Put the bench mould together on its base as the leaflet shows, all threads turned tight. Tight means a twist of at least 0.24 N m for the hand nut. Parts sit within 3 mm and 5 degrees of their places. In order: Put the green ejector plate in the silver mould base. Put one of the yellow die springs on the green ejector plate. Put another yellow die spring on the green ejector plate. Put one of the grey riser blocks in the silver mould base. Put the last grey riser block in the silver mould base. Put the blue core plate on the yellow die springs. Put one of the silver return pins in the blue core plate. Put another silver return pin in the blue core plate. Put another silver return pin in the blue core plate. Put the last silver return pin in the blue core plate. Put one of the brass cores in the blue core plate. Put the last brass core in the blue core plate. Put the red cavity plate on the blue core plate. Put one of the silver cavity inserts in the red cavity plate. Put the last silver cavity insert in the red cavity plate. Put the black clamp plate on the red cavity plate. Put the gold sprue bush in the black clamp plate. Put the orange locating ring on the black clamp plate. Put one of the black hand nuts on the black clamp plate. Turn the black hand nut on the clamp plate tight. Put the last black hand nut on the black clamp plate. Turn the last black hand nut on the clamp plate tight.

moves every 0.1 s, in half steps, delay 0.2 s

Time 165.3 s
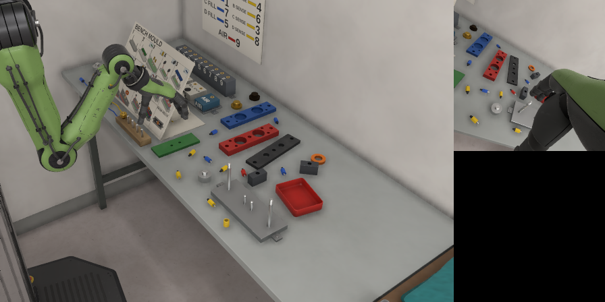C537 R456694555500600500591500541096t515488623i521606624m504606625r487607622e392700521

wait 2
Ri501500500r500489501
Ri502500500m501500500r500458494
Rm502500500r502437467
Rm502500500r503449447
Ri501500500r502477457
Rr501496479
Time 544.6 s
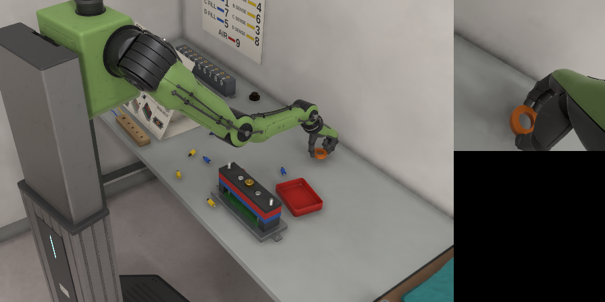C537 R581756604499600500587500549043t515518624i524577625m506576625r490542556e506693544

R500474500e501468502
hold
hold
hold
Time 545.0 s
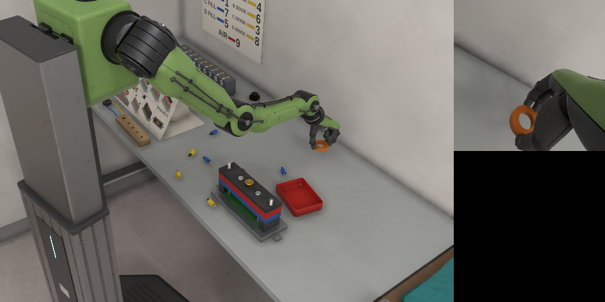C537 R581751603499600500587501549043t515518624i524577625m506576625r490542556e506686544

hold
hold
R494484496
R487468488500502500500
R475462475500504500500
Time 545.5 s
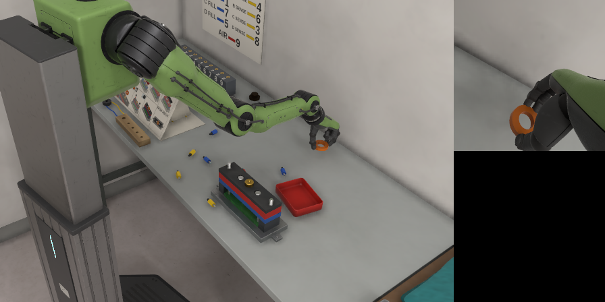C537 R580750603499600500587501549043t515518624i524576625m506576625r490542556e505687543

R462462463500504500500
R448466449500506500500
R439468438500506500500
R432474430498506501500
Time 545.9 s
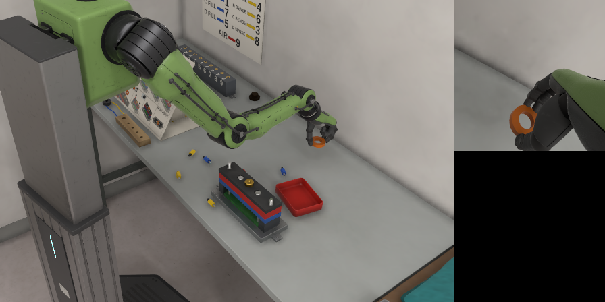C537 R573741595500600500589500545043t515518624i524576625m506576625r490542556e499696533

R427478430498508501500
R425482428500508500500
R424484427500506500500
R424488427498506501500
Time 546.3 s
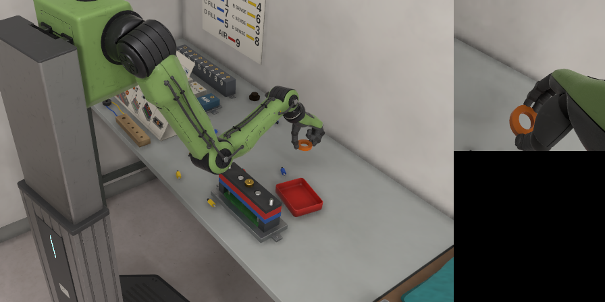C537 R560736582501600500591499541043t515518624i524576625m506576625r490542556e488703515

R426490426498506501500
R426492426
R426494426500504500500
R424496427
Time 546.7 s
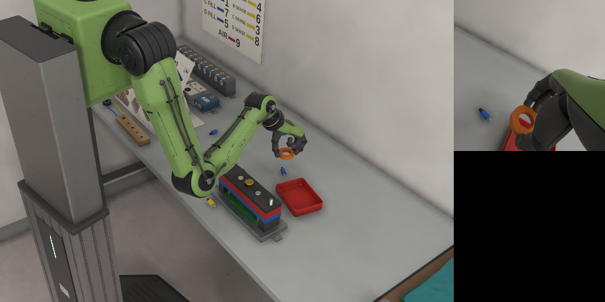C537 R543733565501600500593499537043t515518624i524576625m506576625r490542556e478704495

R425496428
R431500433499500503500
R440502440
R454504454501498502500
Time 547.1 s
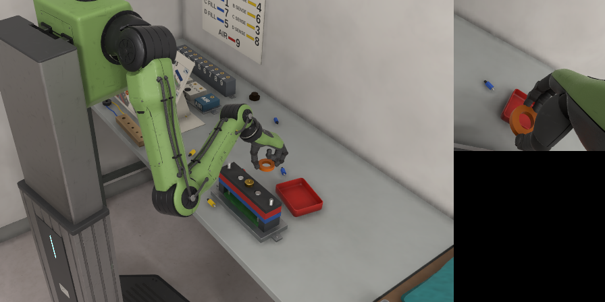C537 R525732547501600500593499536043t515518624i524576625m506576625r490542556e470698473

R466506468501498502500
R481506484501498502500
hold
R498502501498500501500
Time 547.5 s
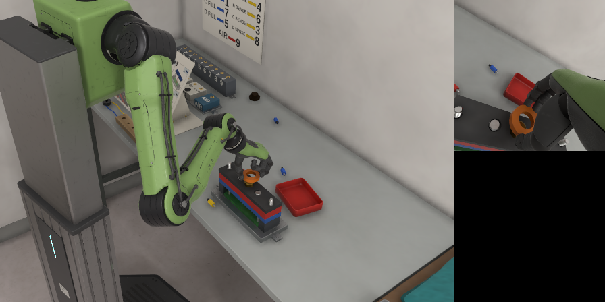C537 R518733540499600501593500538043t515518624i524576625m506576625r490542556e468690461

R499500503
hold
hold
R502506499500498500500
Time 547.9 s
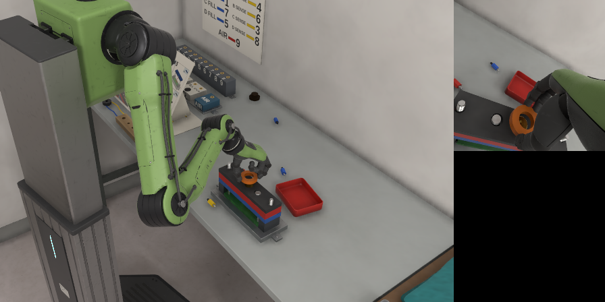C537 R518733540499600500593501538043t515518624i524576625m506576625r490542556e467691462

R504514500497494499500
R502514499497494499500
R501512502500496500500
R500512500500496500500
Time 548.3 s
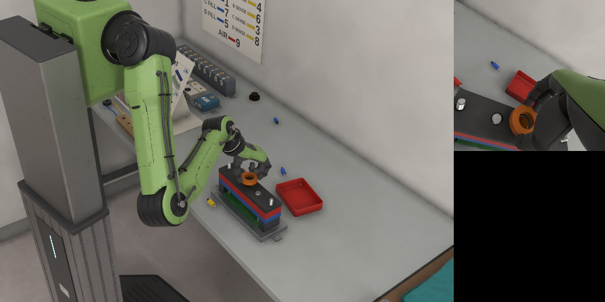C537 R518735540500600499591501541043t515518624i524576625m506576625r490542556e467691462

R500512500
R500512500500498500500
R500512500500498500500
R500508500500498500500
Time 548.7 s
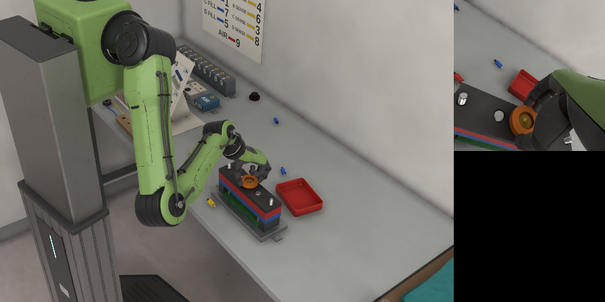C537 R518738540500600499591501542043t515518624i524576625m506576625r490542556e465691462

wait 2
Rt501510498i499494499m500495499
Rt500501500i500499500m500499500
Rt500499500i500502500m500502500
Rt500498500i500503500m500503500
Rt500497500i500504500m500504500
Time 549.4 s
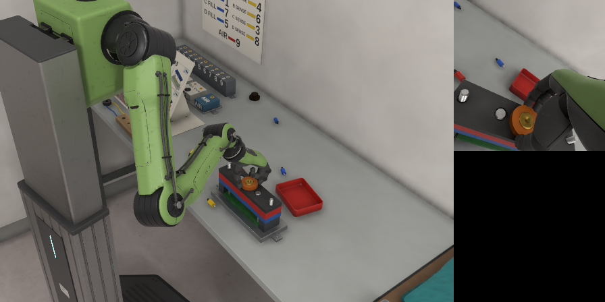C537 R518739540500600499590501543047t515516624i524578625m506577625r490542556e465691462

Rt500494500i500506500m500507500r500499502
Ri500504500m500508501r500499505
Rm500508501r500498506
Rt500499500m500502500r500499506
Rm500499500r500499505
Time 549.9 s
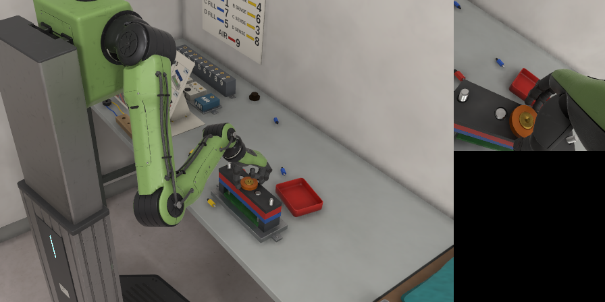C537 R518739540500600499590501543058t515510624i524583625m506584625r490541560e465691462

R500490500500502500500t500506500i500495500m500495500
R500470500502506499500m500495500r500500502
R492458507508504499500m500495500
R478464521518498497500t500501500m500499500
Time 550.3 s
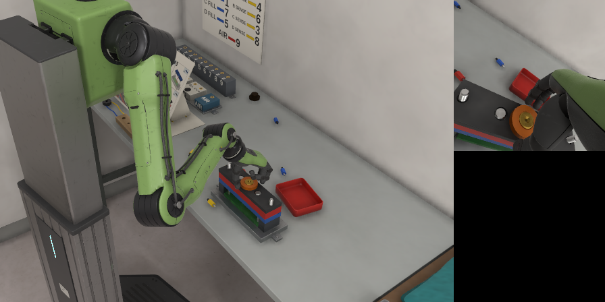C537 R518736540500600500591500541052t515514624i524580625m506582625r490540566e466691461

R467474532525492497500t501508499i499496499m500496499r500500499
R463484538529488497500t500502500i500498500m500498500r500501500
R463492538531488497500t501509499i500495500m500494499r500501498
R461496539533488498500t500496501i500502501m500500501r500500501
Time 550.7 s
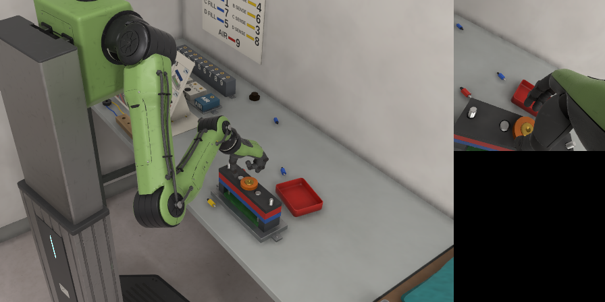C537 R513730547501599516589491545043t515519624i523576625m506578625r490540565e462689459

R460502539533490496500t500496500
R460504539533494496500
R463504536530500495500
R465508531528504495500t500499500
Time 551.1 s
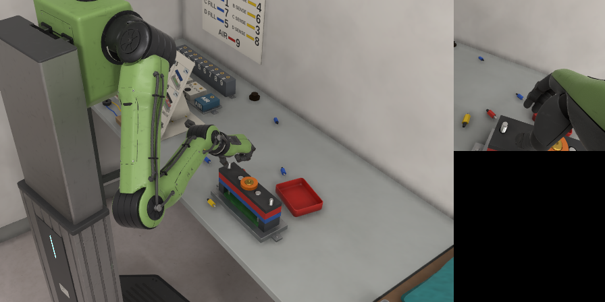C537 R504729556502592540585477547046t515517624i523578626m506578626r490540566e448690460

R473510524524506495500
R481510516516506496500
R489508511510504498500
R495504504
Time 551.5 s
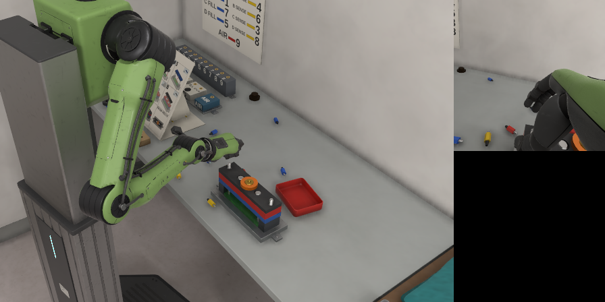C537 R498731562507583555586467539047t515515624i523578626m506578626r490540566e431691467

hold
R502498499500500500500
R500500500
R500500500
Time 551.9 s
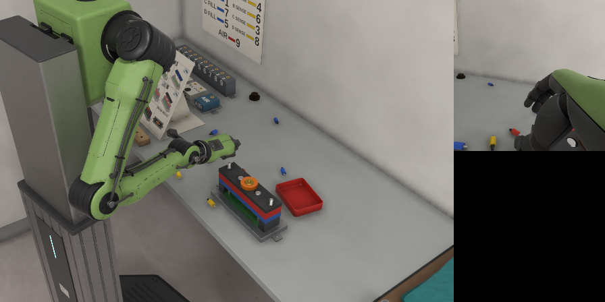C537 R498731563508582556586466538047t515515624i523578626m506578626r490540566e429691468

B500500502
B500500508
B499500516
B498500526
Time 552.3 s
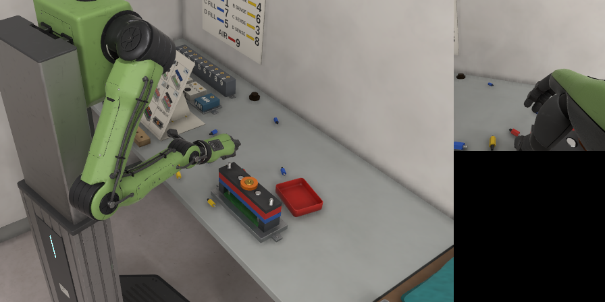C537 R498731563508582556586466538047t515515624i523578626m506578626r490540566e430691468

B498500534
B498500541
B497500548
B496500556
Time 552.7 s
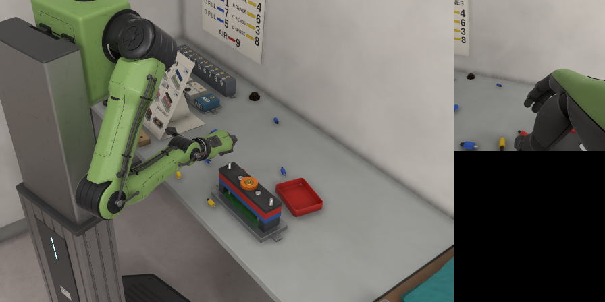C537 R493731571502582557582466547047t515515624i523578626m506578626r490540566e435691470

B496500562
B496500567
B496500571
R500500502 B496500575
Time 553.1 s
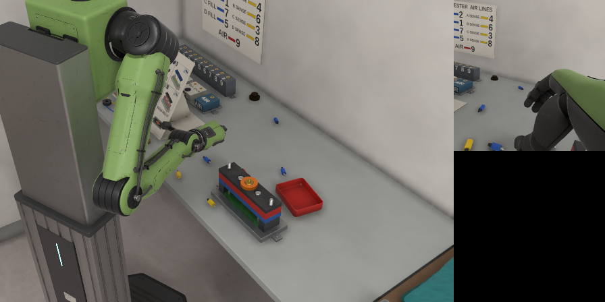C537 R485731582493582556573466559047t515515624i523578626m506578626r490540566e445691473

B495500578
B495500581
B495500583
B495500582
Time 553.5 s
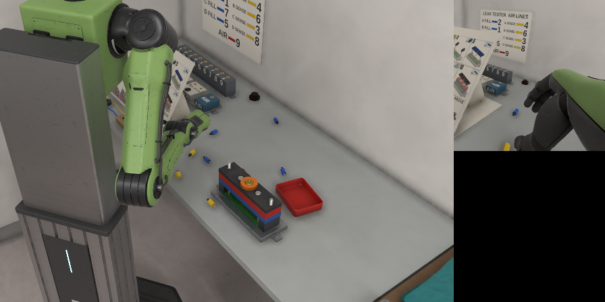C537 R470731595480582553558466574047t515515624i523578626m506578626r490540566e456691481

B495500581
B495500581
B495500578
B496500574
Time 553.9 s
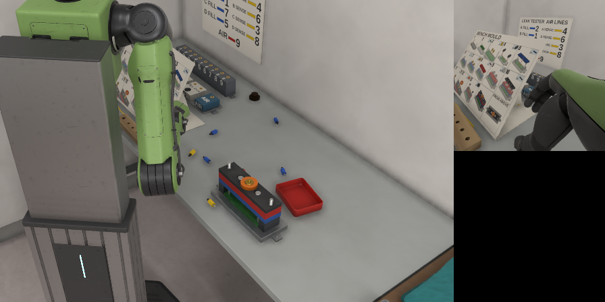C537 R448731606466582546535466587047t515515624i523578626m506578626r490540566e465691491

B496500570
B496500565
B496500559
B497500552
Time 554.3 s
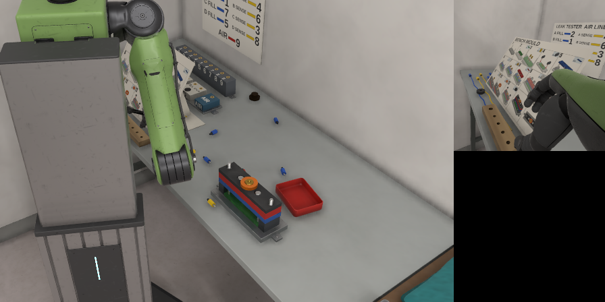C537 R432731610458582539518466592047t515515624i523578626m506578626r490540566e471691501

B497500545
B497500537
B498500529
B499500521
